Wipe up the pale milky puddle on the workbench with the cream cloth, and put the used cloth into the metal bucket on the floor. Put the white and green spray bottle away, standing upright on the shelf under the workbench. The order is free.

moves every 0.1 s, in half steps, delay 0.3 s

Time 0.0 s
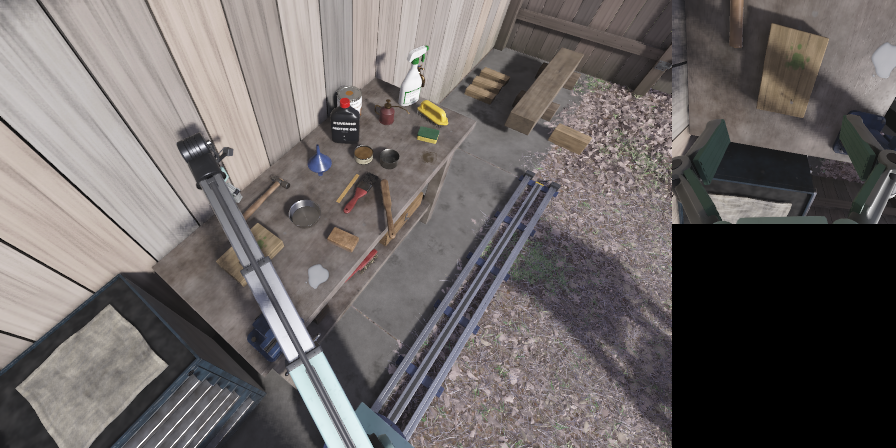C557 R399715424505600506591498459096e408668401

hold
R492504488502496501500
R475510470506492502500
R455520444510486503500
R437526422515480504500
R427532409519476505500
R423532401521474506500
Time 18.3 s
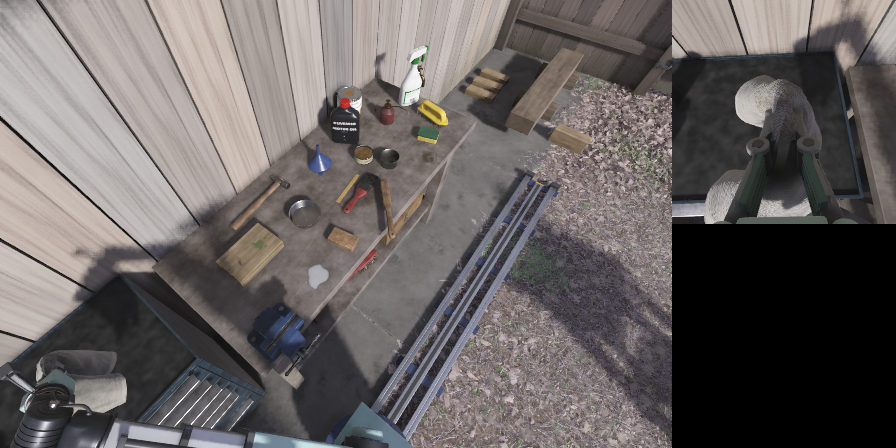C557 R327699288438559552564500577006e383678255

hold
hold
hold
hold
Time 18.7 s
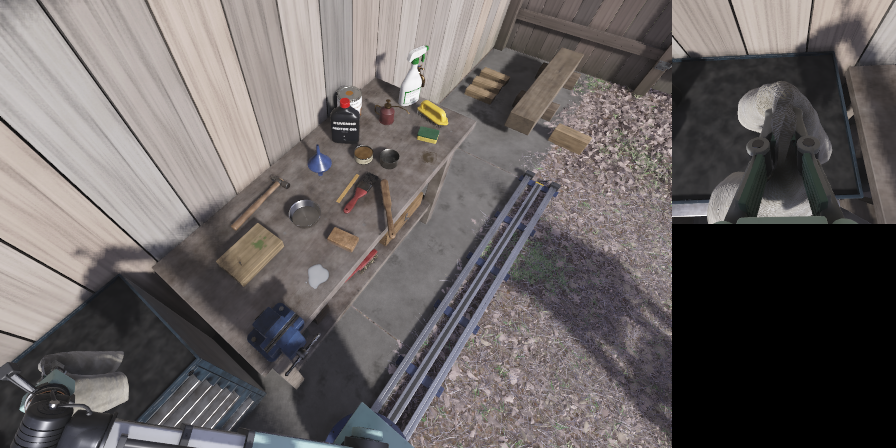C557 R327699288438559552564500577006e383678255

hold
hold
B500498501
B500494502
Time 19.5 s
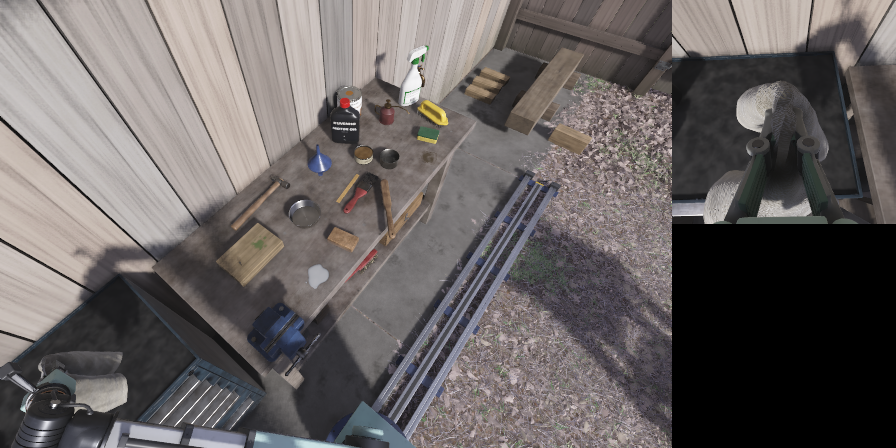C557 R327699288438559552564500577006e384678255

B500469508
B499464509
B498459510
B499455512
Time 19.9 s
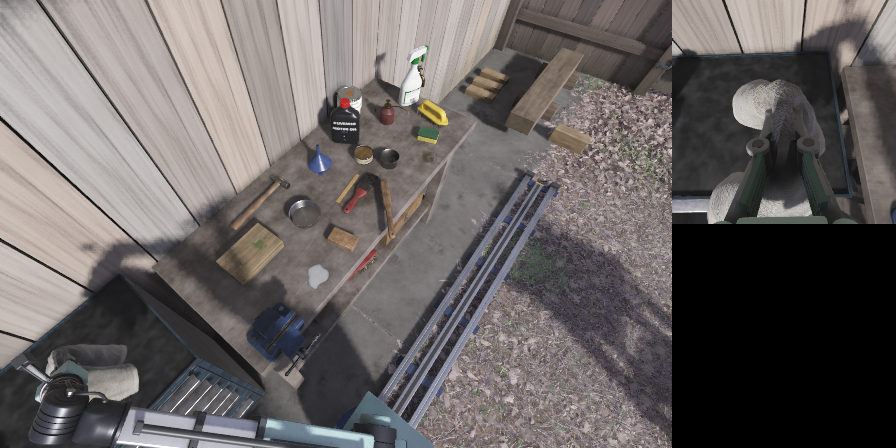C557 R332699292438559551563500578006e389678260

B499452513
B497448513
B496444514
B496441515
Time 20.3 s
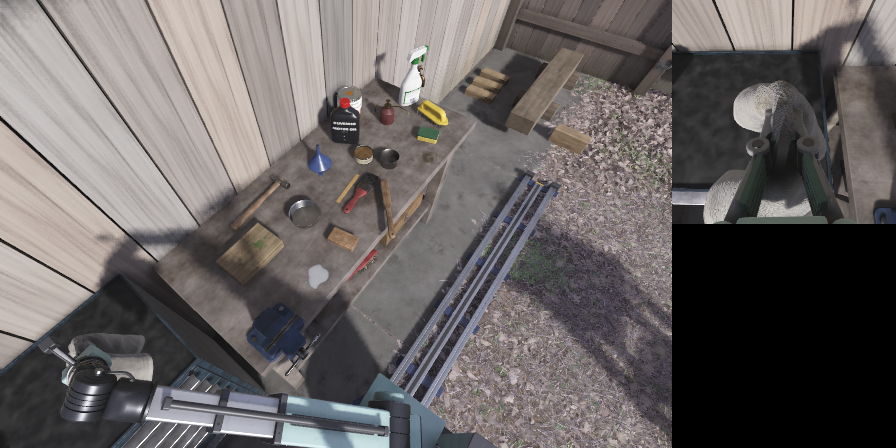C557 R343699301436559549560500580006e399678269

B496438516
B494435517
B492432517
B492430518
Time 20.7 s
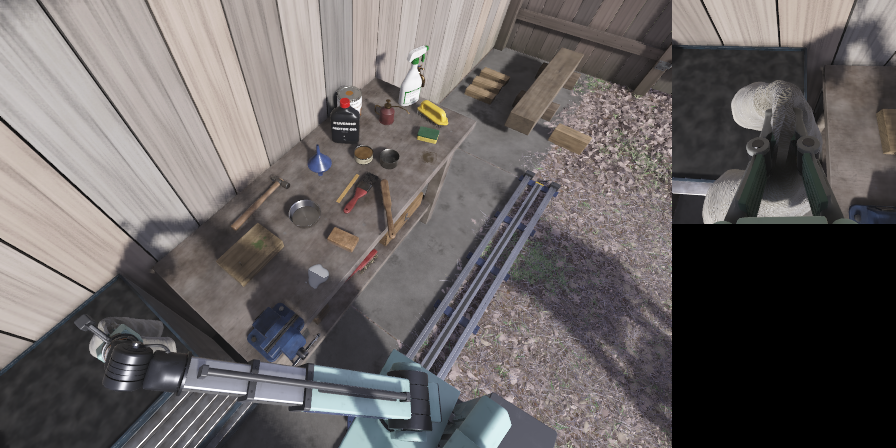C557 R357699311434559546557500582006e414678282

B491429518
B490428519
B489426519
B487426519
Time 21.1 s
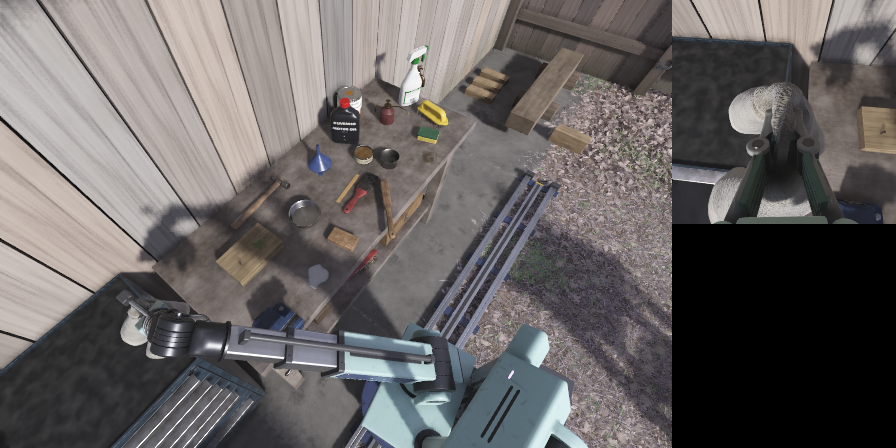C557 R373699324432559542552500585006e432678298

R500500500500498500500 B486426519
B485426519
B484426519
B483427519
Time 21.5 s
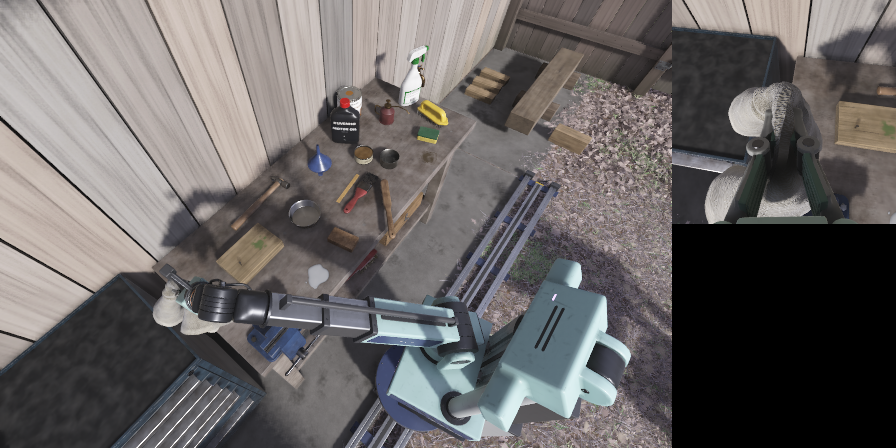C557 R390699336430559539548500588006e452678315

B482428519
B482430518
B482432518
B481435517
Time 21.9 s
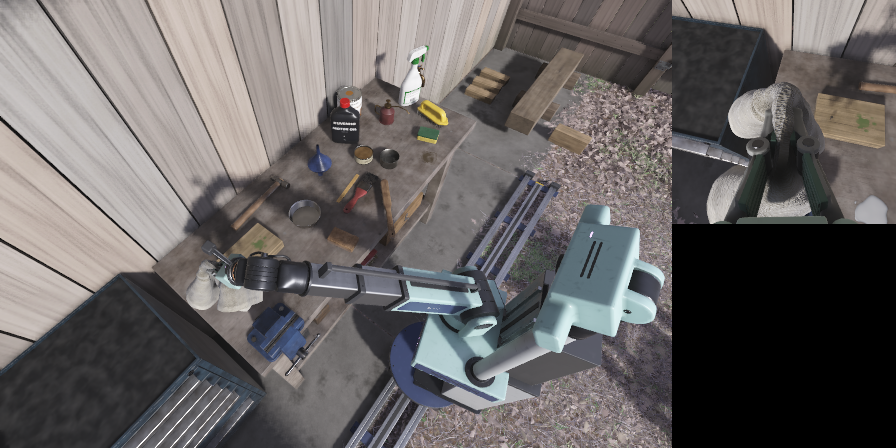C557 R412699351427559534542500591006e473678332

B480437517
B481440516
B481443515
B481447514
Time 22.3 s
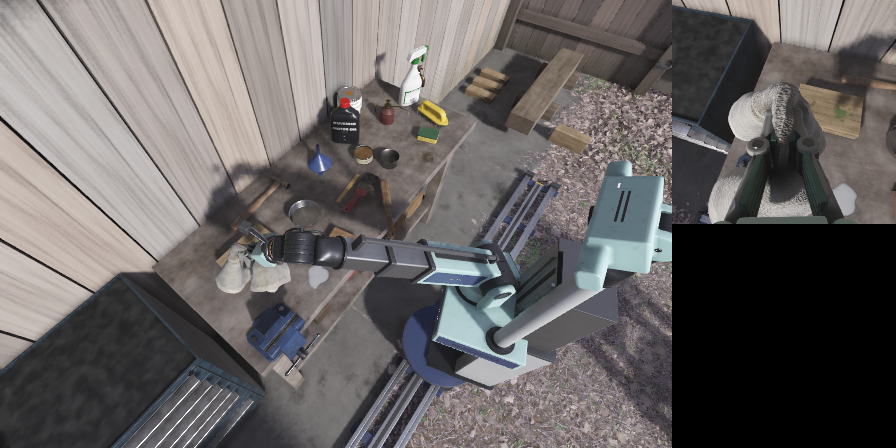C557 R431699364425559530537500593006e493678349

B482450514
B483454513
B484458512
B485462511
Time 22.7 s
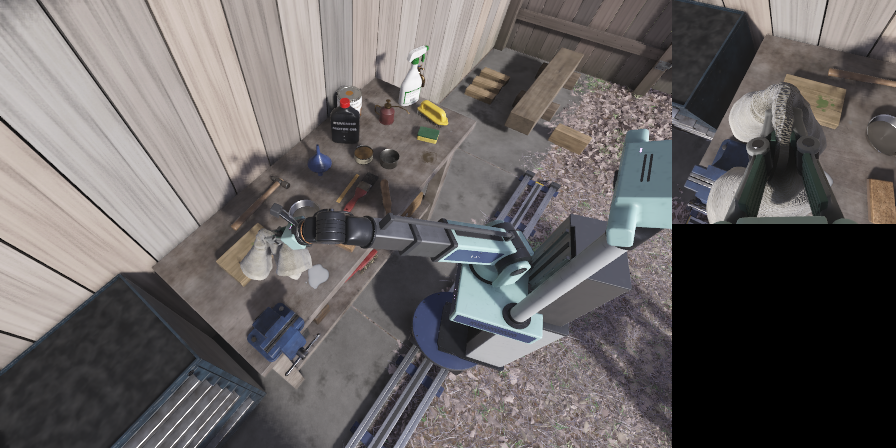C557 R448699375424559527533500594006e510678363

B486466509
B488470508
R500500500 B489474507
B491479506
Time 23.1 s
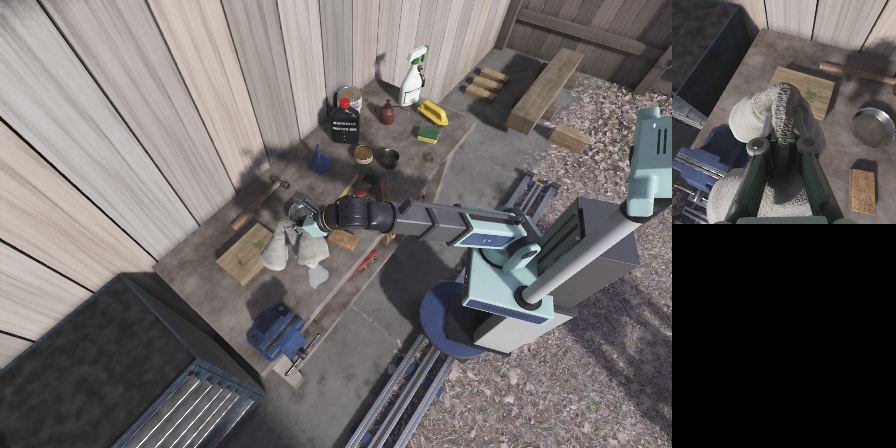C557 R460699383423559524529500596006e524678373

B493484505
B495489503
B497493502
hold
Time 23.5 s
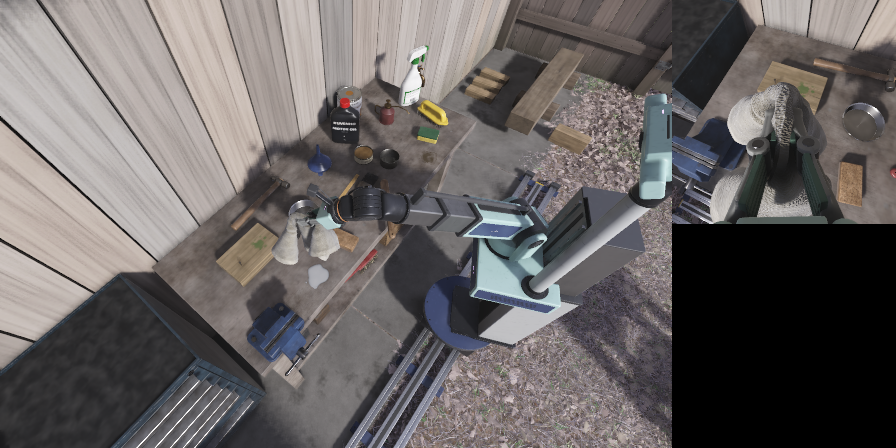C557 R468699388423559522527500596006e532678380

hold
hold
hold
hold
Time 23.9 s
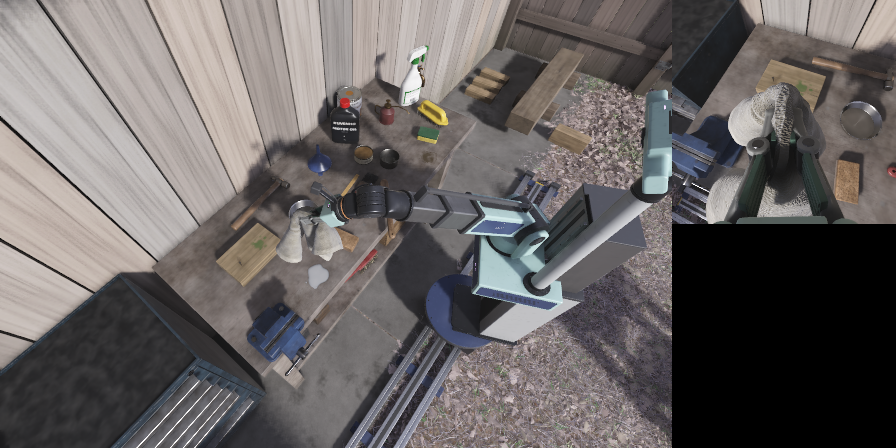C557 R470699389423559522527500596006e535678382

hold
hold
hold
hold
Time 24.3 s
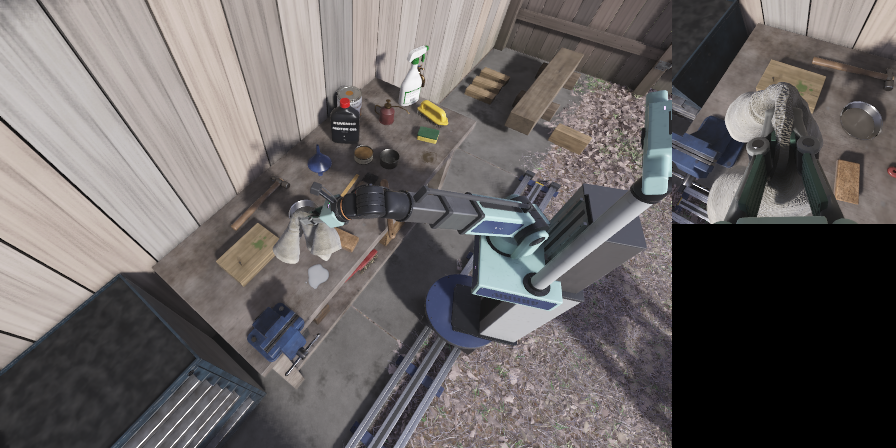C557 R470699388423559522527500596006e535678382

hold
hold
hold
hold
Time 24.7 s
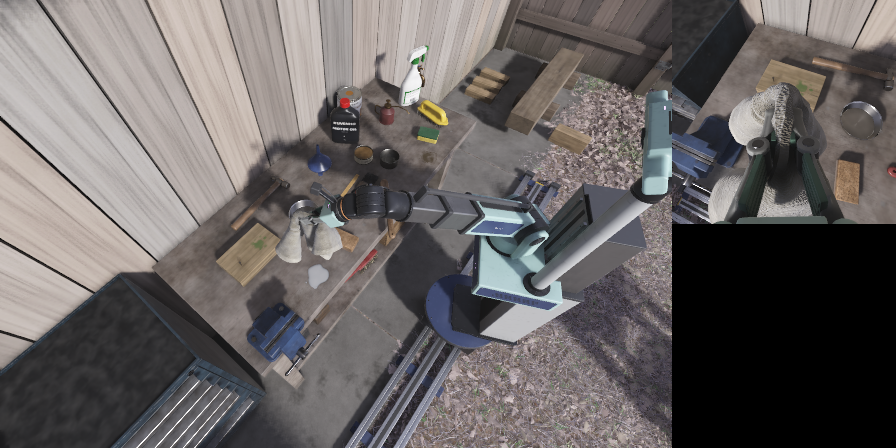C557 R470699389423559522527500596006e535678382

hold
hold
hold
hold
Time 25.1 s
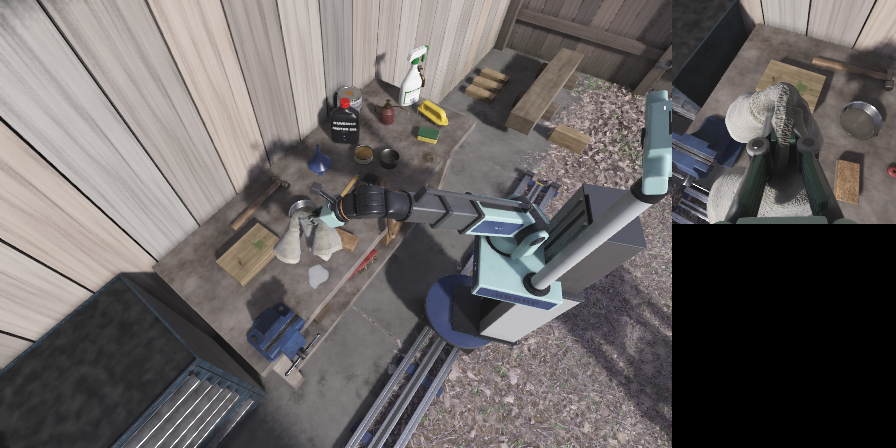C557 R470699389423559522527500596006e535678382

hold
hold
E497508
E490530
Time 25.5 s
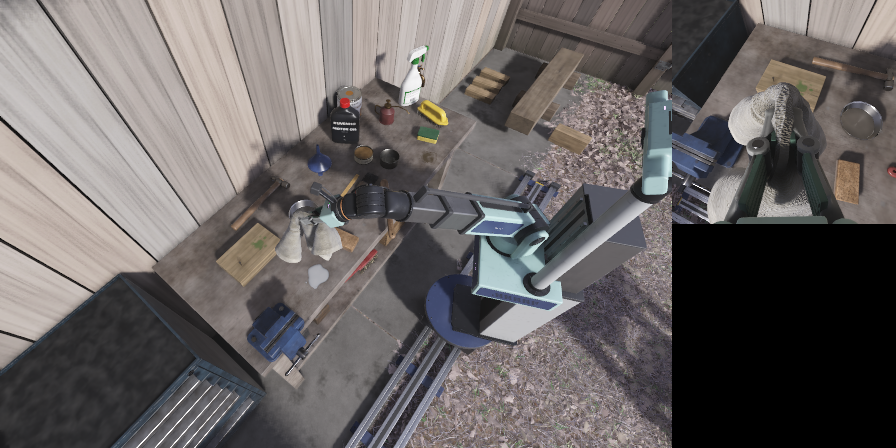C557 R470699389423559522527500596006e535678382

E481554
E477567
E480558
hold
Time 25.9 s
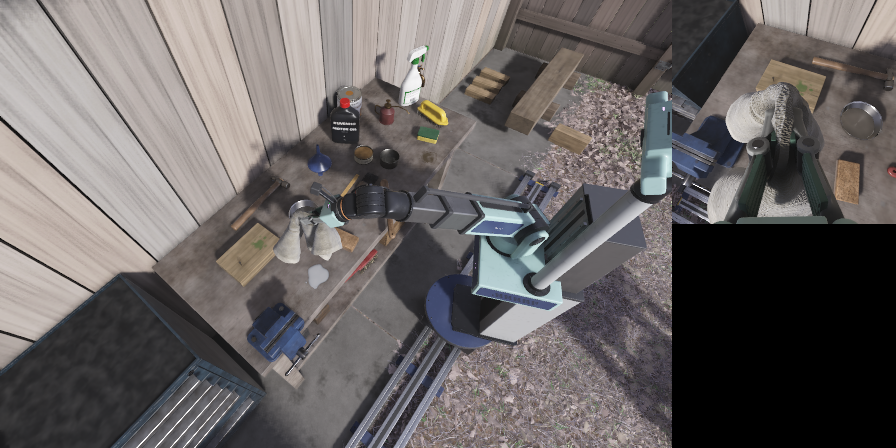C557 R470699389423559522527500596006e535678382

hold
hold
hold
hold
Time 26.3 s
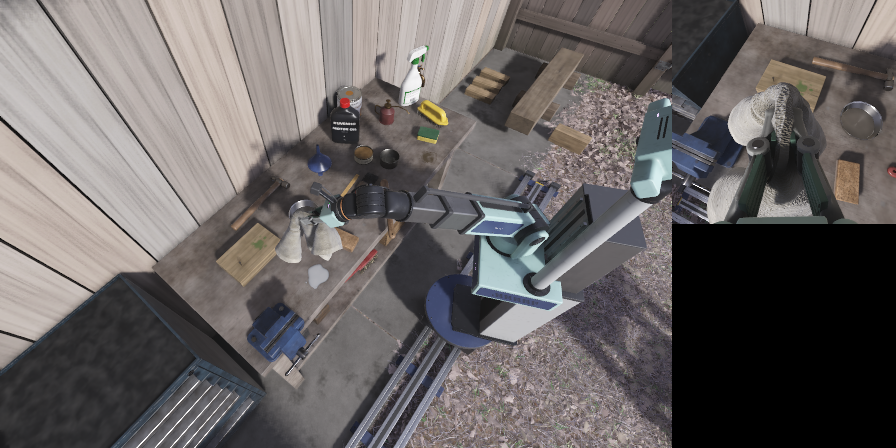C557 R470699389423559522527500596006e535678382

hold
hold
hold
hold
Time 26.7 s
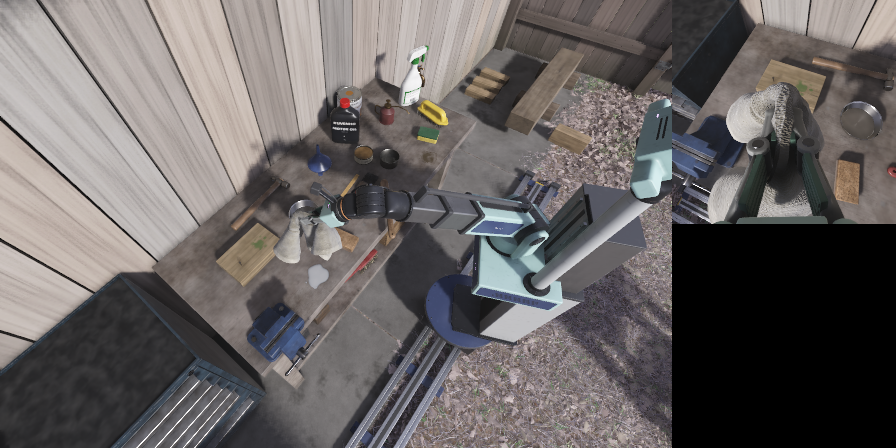C557 R470699389423559522527500596006e535678382

hold
hold
hold
hold
